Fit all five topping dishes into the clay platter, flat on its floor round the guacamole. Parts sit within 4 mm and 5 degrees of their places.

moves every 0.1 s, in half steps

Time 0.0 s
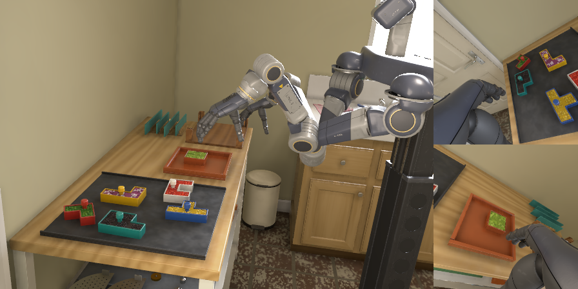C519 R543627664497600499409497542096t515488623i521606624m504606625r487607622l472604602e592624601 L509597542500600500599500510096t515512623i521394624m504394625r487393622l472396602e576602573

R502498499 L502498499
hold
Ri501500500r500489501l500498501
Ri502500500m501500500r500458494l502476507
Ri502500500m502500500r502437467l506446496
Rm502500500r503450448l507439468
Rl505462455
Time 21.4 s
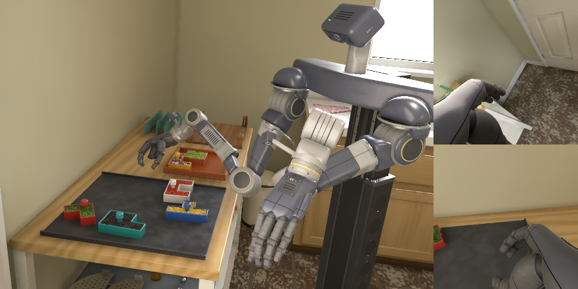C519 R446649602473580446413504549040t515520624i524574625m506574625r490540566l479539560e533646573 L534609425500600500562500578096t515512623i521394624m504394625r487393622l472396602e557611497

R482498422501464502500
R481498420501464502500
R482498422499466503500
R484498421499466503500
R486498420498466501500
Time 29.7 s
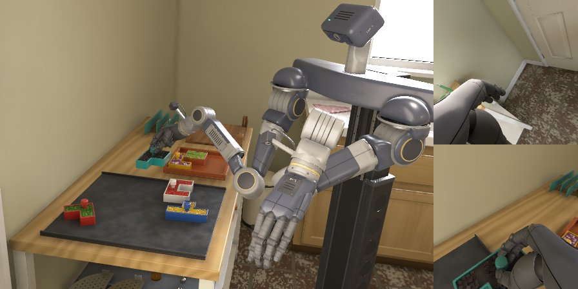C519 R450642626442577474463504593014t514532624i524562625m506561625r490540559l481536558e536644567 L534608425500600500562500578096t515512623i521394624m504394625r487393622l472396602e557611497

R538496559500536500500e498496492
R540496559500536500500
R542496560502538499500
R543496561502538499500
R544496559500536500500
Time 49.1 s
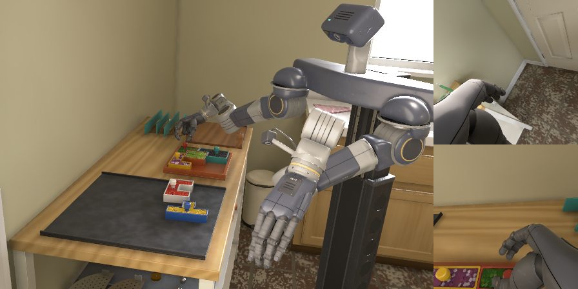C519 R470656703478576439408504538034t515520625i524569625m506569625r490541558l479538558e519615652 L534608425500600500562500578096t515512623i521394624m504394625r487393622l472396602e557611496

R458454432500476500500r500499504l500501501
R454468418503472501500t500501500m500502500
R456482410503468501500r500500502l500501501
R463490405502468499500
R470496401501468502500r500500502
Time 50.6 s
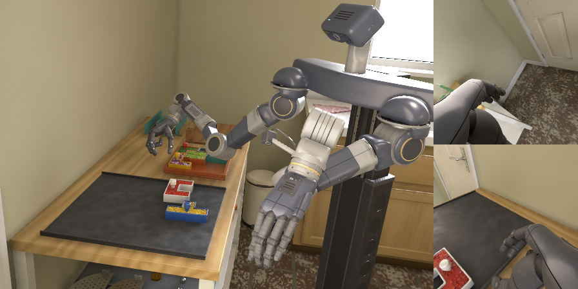C519 R455649636522579443406502467039t515519625i524573625m507574625r490540566l479539560e512633621 L534608425500600500562500578096t515512623i521394624m504394625r487393622l472396602e557611497

R515498421500480500500e539538497
R521498405501476502500e539538490
R527498400499474503500e538534486
R532498400499474503500e533530486
R535498403499476503500e533526491
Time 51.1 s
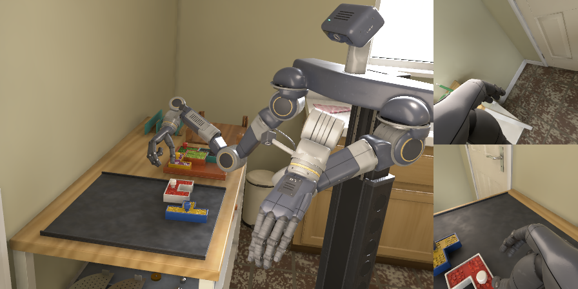C519 R461649612532580450415501447039t515519625i524573625m507574625r490540566l479539560e523643618 L534609425500600500562500578096t515512623i521394624m504394625r487393622l472396602e557611497

R536498405500478500500e535522499
R539500406500478500500e535518503
R541500407499478503500e533516504
R546502407499478503500e529516504
R548504406498480501500e522516491
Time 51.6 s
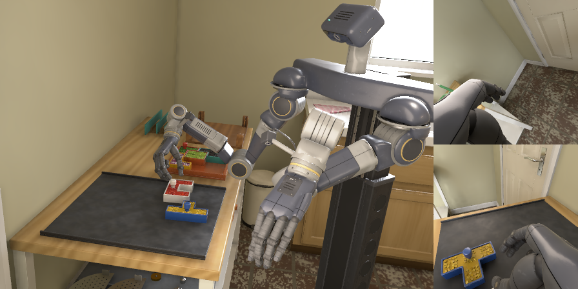C519 R472649586541581459429501430039t515519625i524573625m507574625r490540566l479539560e532649619 L534609425500600500562500578096t515512623i521394624m504394625r487393622l472396602e557611497

R548508410498480501500e520514477
R549514414501480502500e520514473
R542520426501484502500
R535524443498488501500
R522526467498494501500
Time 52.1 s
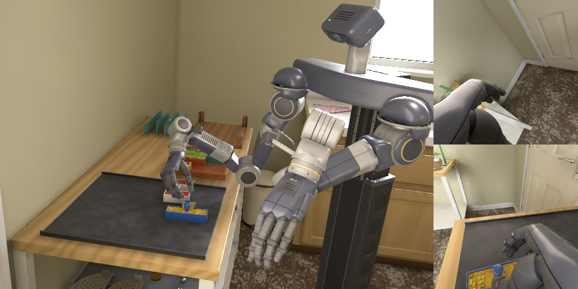C519 R484655563547581466442500419039t515519625i524573625m507574625r490540566l479539560e538653612 L534609425500600500562500578096t515512623i521394624m504394625r487393622l472396602e557611497

R513524485500496500500
R505514496
R502504499
hold
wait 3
R501498502
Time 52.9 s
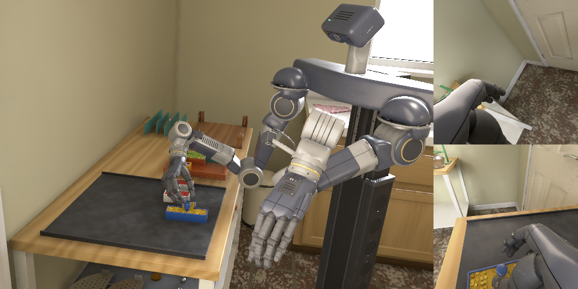C519 R485658562548581467443500418039t515519625i524573625m507574625r490540566l479539560e540654611 L534609425500600500562500578096t515512623i521394624m504394625r487393622l472396602e557611497

R501500502
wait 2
R503498501
hold
R503504501501500502500t500506500i500495500m500495500
R505516502
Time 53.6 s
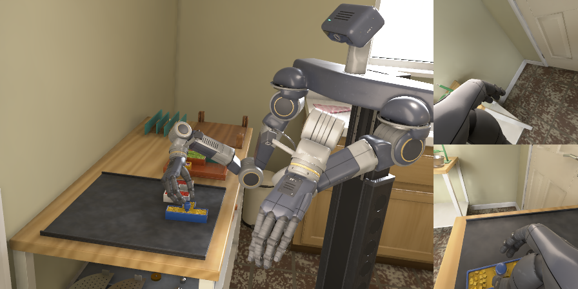C519 R485659562547582467443500418034t515522625i524571626m507571625r490540566l479539560e540654611 L534609425500600500562500578096t515512623i521394624m504394625r487393622l472396602e557611497

R505522502t500505500i500495500m500495500
R504522503t500505500i500495500m500495500
R503518501t500505500i500495500m500495500
R502512499t500505500i500494500m500495500
R502506499t500505500i500494500m500495500
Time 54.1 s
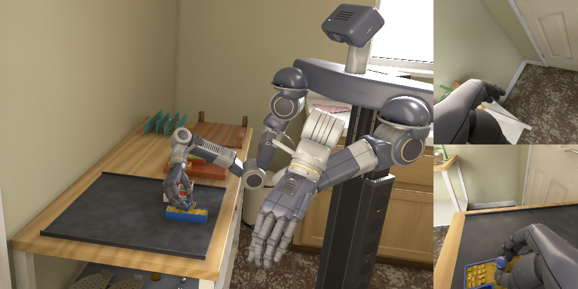C519 R485664563547582467443500418020t515529625i524564626m506564625r490540566l479539560e543655610 L534609425500600500562500578096t515512623i521394624m504394625r487393622l472396602e557611497

Rt500505500i500499500m500495500
R503500501t500500499m500495500
Rt500507498i499495499m500497499
Rt501518494i498489497m499493496r500500498l500500497
Rt502522492i498488496m499492495r500500497l501500497
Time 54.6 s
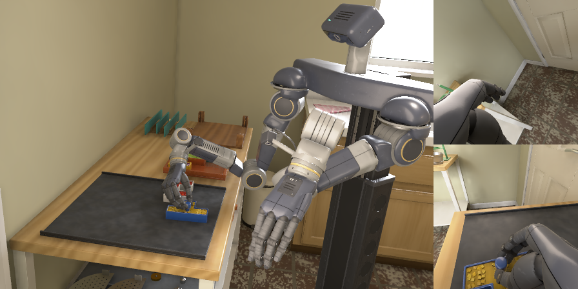C519 R485664563547582467443500418015t515531624i524561626m506560625r490540564l479539558e543655610 L534609425500600500562500578096t515512623i521394624m504394625r487393622l472396602e557611497

Rt502521493i499490497
Rt502521493i499489497m500492497r500500497l501501497
Ri498489496m500491496r500500497
Rt502522492l500500498
Ri498488496r500500497l500500498
Rt502523492i498488496l500500498
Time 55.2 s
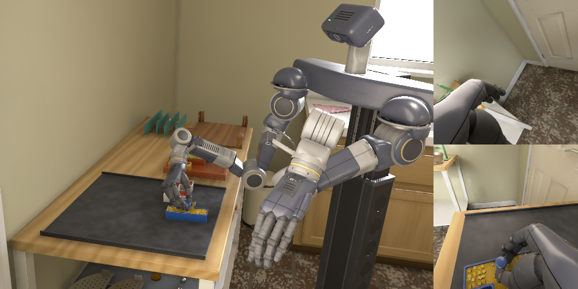C519 R485664563547582467443500418014t515532624i524561626m507560625r490540560l479540555e543655610 L534609425500600500562500578096t515512623i521394624m504394625r487393622l472396602e557611497

Rm499490496r500501497l500501498
Rl501499503
hold
hold
Rl502499502
Rl502498502
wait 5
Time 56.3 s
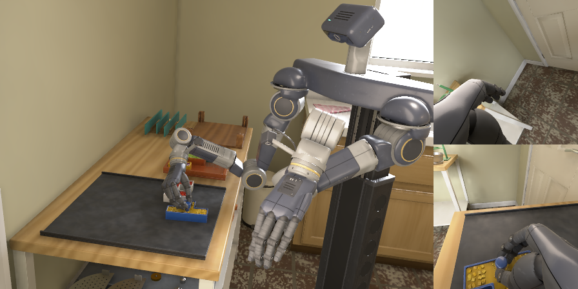C519 R485664563547582467443500418014t515532624i524561626m506560625r491541557l481537558e543655610 L534609425500600500562500578096t515512623i521394624m504394625r487393622l472396602e557611497

R503488501
R503474501
R502458499
R502450499
R503466501
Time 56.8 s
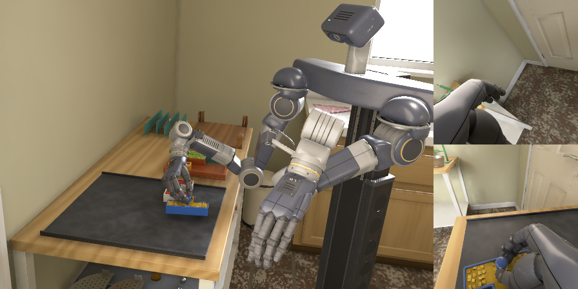C519 R485657563547582467443500418014t514532624i524561626m506561625r491541557l481537558e540654611 L534609425500600500562500578096t515512623i521394624m504394625r487393622l472396602e557611497

R503486501
hold
hold
R501476502501502502500
R499454507504506503500
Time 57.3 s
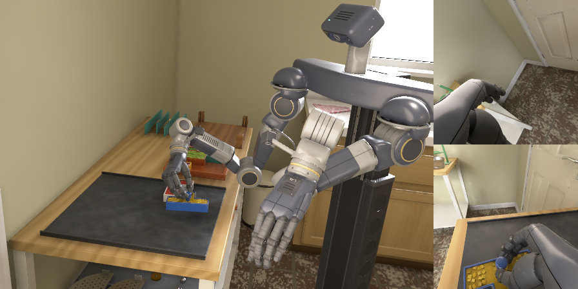C519 R485653563546582467442500418014t514532624i524561626m506561625r491541557l481537558e539653612 L534609425500600500562500578096t515512623i521394624m504394625r487393622l472396602e557611497

R490444520505516502500
R482446536505526502500
R478460546504532500500
R477474549502536499500
R477486549500536500500
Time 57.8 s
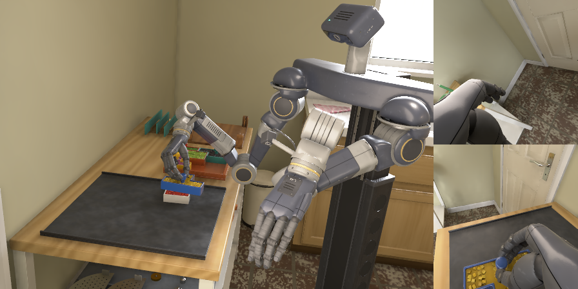C519 R479642572537584460424503435014t514532624i524561626m506561625r491541557l481537558e535651614 L534608425500600500562500578096t515512623i521394624m504394625r487393622l472396602e557611497

R479494548500536500500
R482496549500538500500
R483498548501538502500
R485498547501536502500e521506506
R487496546500536500500
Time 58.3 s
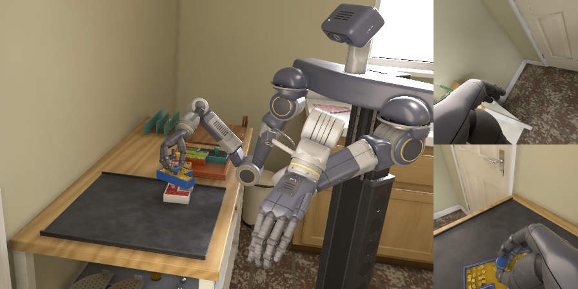C519 R473642585520584449406502467014t514532624i524561626m506561625r491541557l481537558e541653615 L534608425500600500562500578096t515512623i521394624m504394625r487393622l472396602e557611497

R489496545500538500500
R491498545502538499500
R491498546502536499500
R492496544500536500500
R494496543500536500500
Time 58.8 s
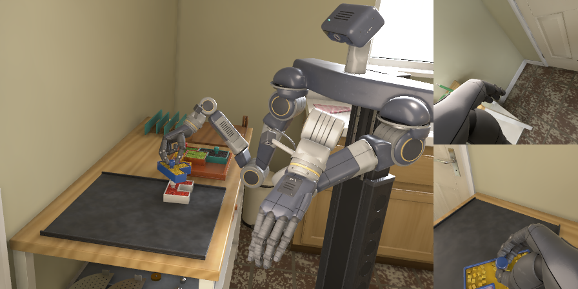C519 R468641598501584446400503502014t514532624i524561626m506561625r491541557l481537558e545655614 L534609425500600500562500578096t515512623i521394624m504394625r487393622l472396602e557611497

R497498544500536500500
R499498543501538502500
R499496543501538502500
R500496542500536500500
R502498541500536500500
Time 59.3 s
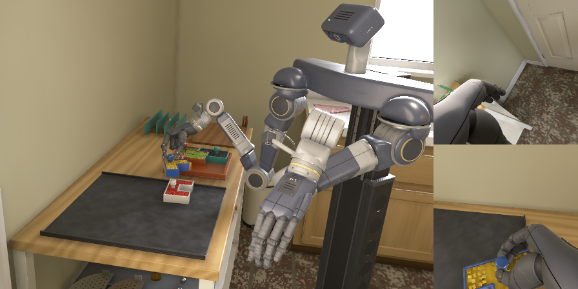C519 R466641610481584449407502537014t514532624i524561626m506561625r491541557l481537558e550656611 L534609425500600500562500578096t515512623i521394624m504394625r487393622l472396602e557611497

R504498540500538500500
R504496540502538499500
R506496539502536499500
R508496539500536500500
R509498538500536500500
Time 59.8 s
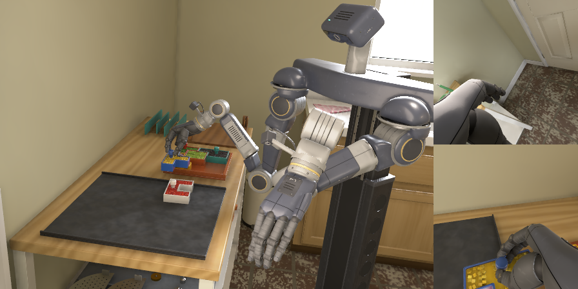C519 R466641621466584458424502565014t514532624i524561626m506561625r491541557l481537558e552657609 L534609425500600500562500578096t515512623i521394624m504394625r487393622l472396602e557611497

R511498537500536500500
R511496537500538500500
R512496539500538500500
R516498537500536500500
R517498536502536499500
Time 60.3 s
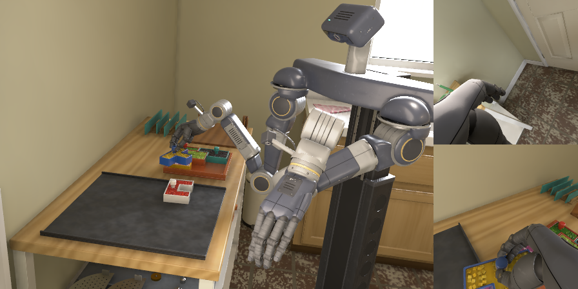C519 R468642633453584473455503589014t514532624i524561626m506561625r491541557l481537558e554657607 L534609425500600500562500578096t515512623i521394624m504394625r487393622l472396602e557611497

R517496536502538499500
R517496536500538500500
R519498535500536500500
R522498536500536500500
R522496536500536500500
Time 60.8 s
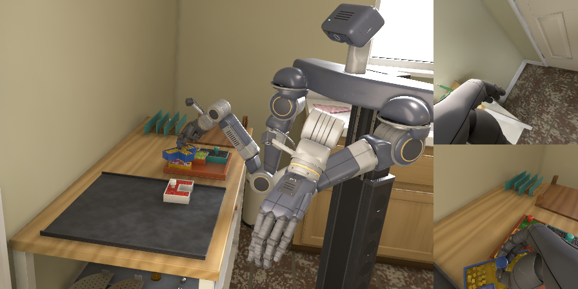C519 R473642644447584492490503599014t514532624i524561626m506561625r491541557l481537558e553657607 L534609425500600500562500578096t515512623i521394624m504394625r487393622l472396602e557611497

R523496533500538500500e492498511
R525498532500538500500e492498511
R526498534500536500500
R527496533500536500500
R530496534500538500500
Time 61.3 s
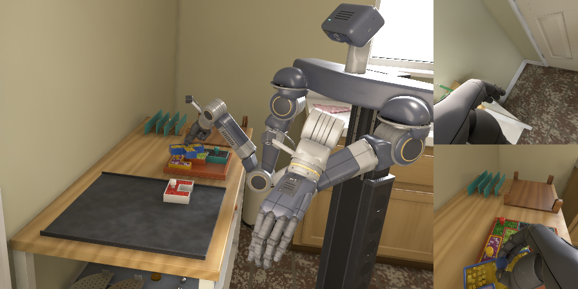C519 R479641655447584512525503597014t514532624i524561626m506561625r491541557l481537558e550656609 L534609425500600500562500578096t515512623i521394624m504394625r487393622l472396602e557611497

R532500533500538500500
R531502532502536499500
R531508532500536500500
R533516531500536500500
R531530527500530500500
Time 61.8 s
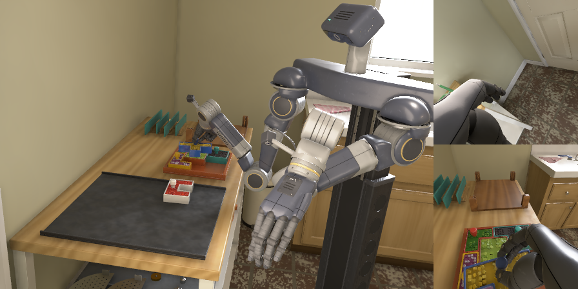C519 R486643664454584528555503584014t514532624i524561626m506561625r491541557l481537558e548656609 L534609425500600500562500578096t515512623i521394624m504394625r487393622l472396602e557611497

R525542519500524500500
R514540511500514500500
R506530504
R504514500
R504502498500500500500
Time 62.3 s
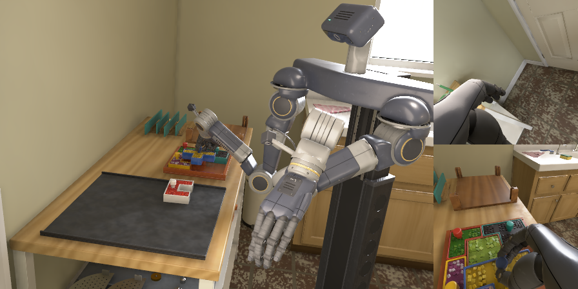C519 R491654668458584535567502575014t514532624i524561626m506561625r491541557l481537558e552657607 L534608425500600500562500578096t515512623i521394624m504394625r487393622l472396602e557611497

hold
hold
hold
hold
R504500498501502502500
R503504496501504502500
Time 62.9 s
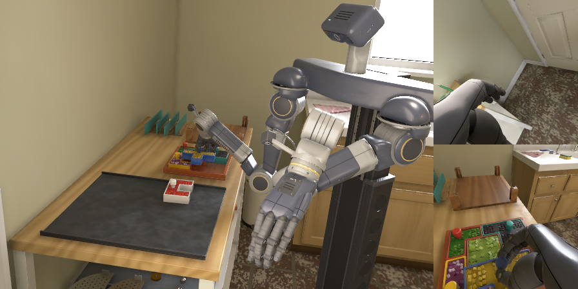C519 R491654668458584535567502574014t514532624i524561626m506561625r491541557l481537558e553657607 L534608425500600500562500578096t515512623i521394624m504394625r487393622l472396602e557611497

R503508496
R502512499
R503512501
R503512501
R502516499
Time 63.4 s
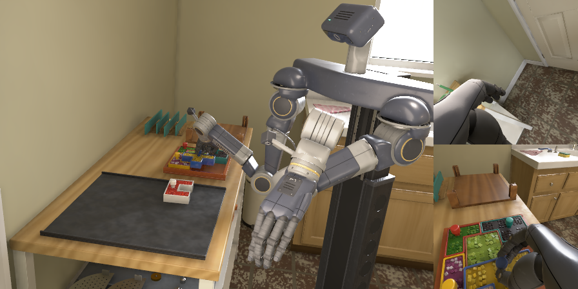C519 R490658668459584536568502573014t514532624i524561626m506561625r491541557l481537558e554657606 L534608425500600500562500578096t515512623i521394624m504394625r487393622l472396602e557611497

R502518499
R502518499
R504516498
R504510500
R504504500
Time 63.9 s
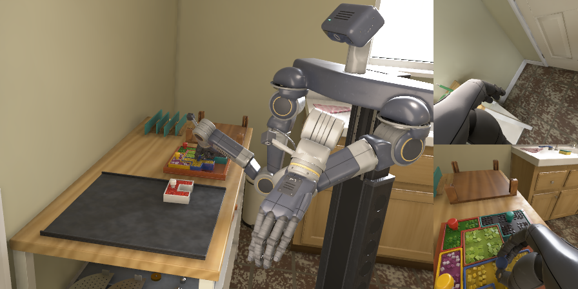C519 R490663667459584536568502573014t514532624i524561626m506561625r491541557l481537558e557658604 L534609425500600500562500578096t515512623i521394624m504394625r487393622l472396602e557611497

hold
R502498499
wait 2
Rt502517495i498491497m500492497l500499501
Rt501506499i499497499m500497499
Rt500499500i500501500m500501500l500501500
R502492499t500498500i500502500m500502500l500501499
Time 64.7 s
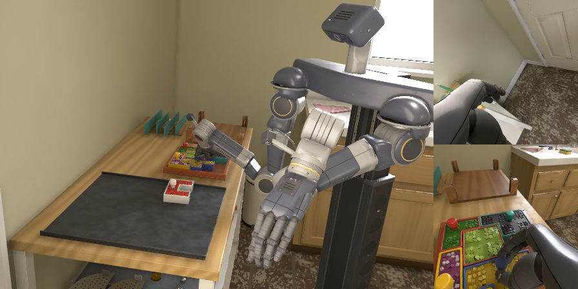C519 R490663667459584536568502573015t513531625i524562626m506561626r491541557l480536558e557658604 L534608425500600500562500578096t515512623i521394624m504394625r487393622l472396602e557611497

R502476499t500497500i500503500m500503500
R499462498500496500500t500496500i500504500m500504500l501500500
R492448493500484500500t501490500i500511500m500511500r500500503l500501501
R485442487499474498500m500509500r500499504
R481454483499470498500r499501505l499502502
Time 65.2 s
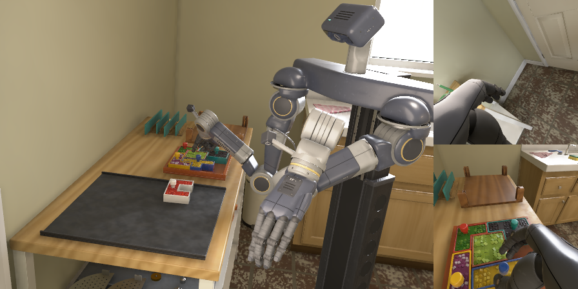C519 R488652666455584531560502580036t514522625i524572626m506572626r491541559l479538558e553657606 L534609425500600500562500578096t515512623i521394624m504394625r487393622l472396602e557611497

R478474482500466500500t501498500i500501500r499499505l500501501
R478488482500464500500r500499504
R480494481500464500500r500499503
R480496481500464500500r500500502
R480498481500464500500
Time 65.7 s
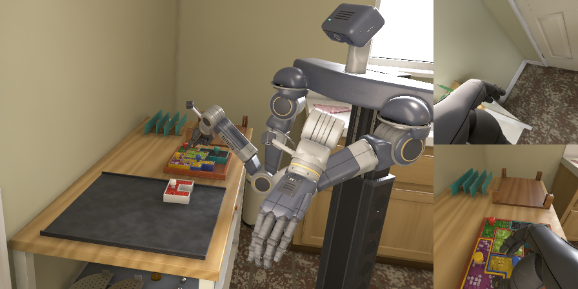C519 R481648660448584514529502596039t515520625i524574626m506574626r490540565l479539559e555657606 L534609425500600500562500578096t515512623i521394624m504394625r487393622l472396602e557611497

R481498480500464500500
R483498479500464500500
R483500479500464500500
R485498478500464500500
R485498478500464500500
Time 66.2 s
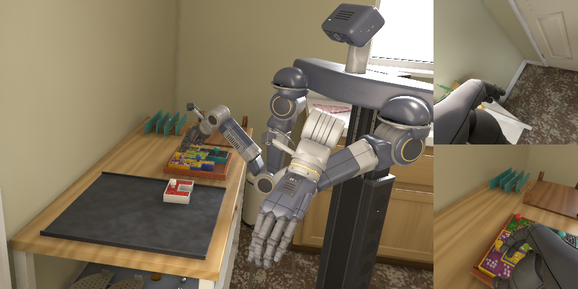C519 R476649654447585497498502600039t515520625i524573626m506574626r490540566l479539559e557658605 L534609425500600500562500578096t515512623i521394624m504394625r487393622l472396602e557611497

R485498478500464500500
R487498477499464498500
R487498477500464500500e499500512
R489500477500464500500
R490500476502466499500
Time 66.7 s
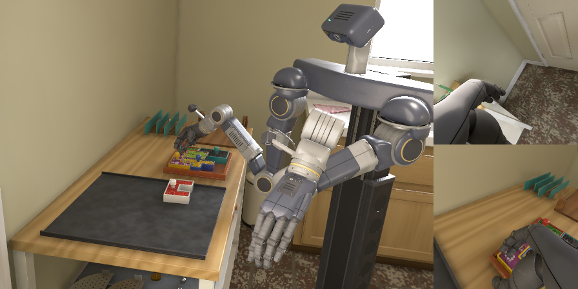C519 R471649646453585478460502592039t515520625i524573626m506574626r490540566l479539559e557658606 L534609425500600500562500578096t515512623i521394624m504394625r487393622l472396602e557611497

R490498474502466499500
R490498474500464500500
R491498473500464500500
R492498475500464500500
R494498474500464500500
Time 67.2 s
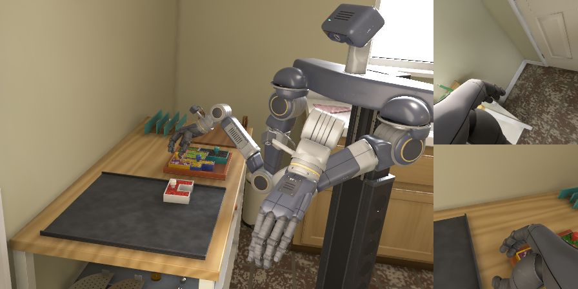C519 R468648639462586466434501575039t515520625i524573626m506574626r490540566l479539559e555657609 L534609425500600500562500578096t515512623i521394624m504394625r487393622l472396602e557611497

R493498472500464500500
R495498471500464500500
R497498470500464500500
R497498470500464500500
R497500470500464500500
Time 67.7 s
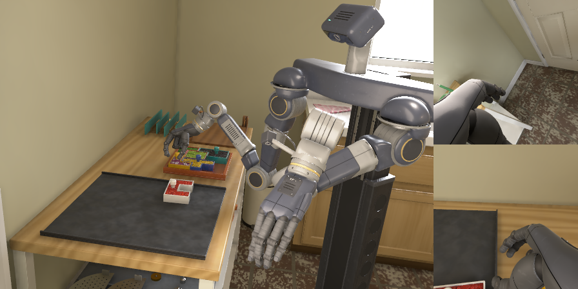C519 R467648629479586454410501544039t515520625i524573626m506574626r490540566l479539559e551656612 L534609425500600500562500578096t515512623i521394624m504394625r487393622l472396602e557611497

R499498470500464500500
R500498469503464501500
R500498469503466501500
R501498466500466500500
R503498465500464500500
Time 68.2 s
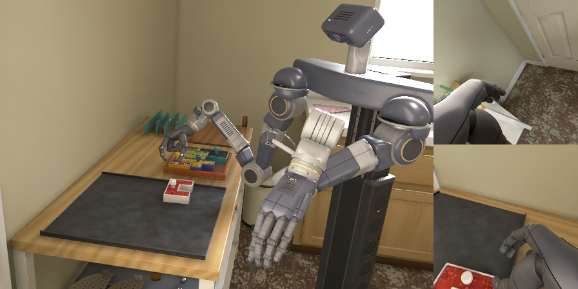C519 R466648620495587451401501512039t515520625i524573626m506574626r490540566l479539559e546655616 L534609425500600500562500578096t515512623i521394624m504394625r487393622l472396602e557611497

R504498467500464500500
R506500466500464500500
R507502463500464500500
R507504463501464502500e488492512
R508510465501466502500
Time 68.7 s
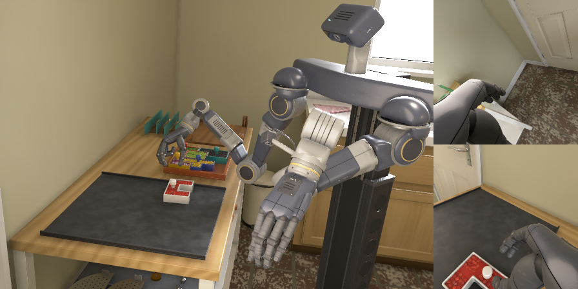C519 R468649610512587453403501476039t515520625i524573626m506574626r490540566l479539559e542653619 L534608425500600500562500578096t515512623i521394624m504394625r487393622l472396602e557611497

R508520470500470500500
R507526474500476500500
R507528483500486500500
R505528491500494500500
R503516496
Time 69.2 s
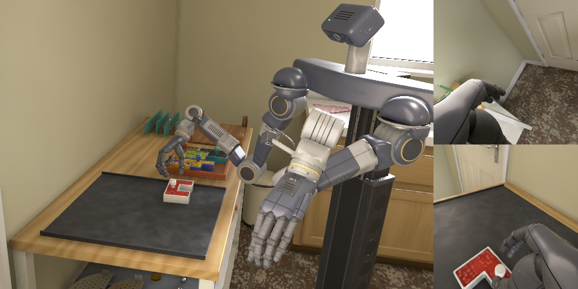C519 R469657605521587456409501458039t515520625i524573626m506574626r490540566l479539559e542653618 L534609425500600500562500578096t515512623i521394624m504394625r487393622l472396602e557611497

hold
hold
R503512501501498502500t500505500i500494500m500495500
R503526501t500506500i500493500m500494500
R503528501t500506500i500493500m500494500
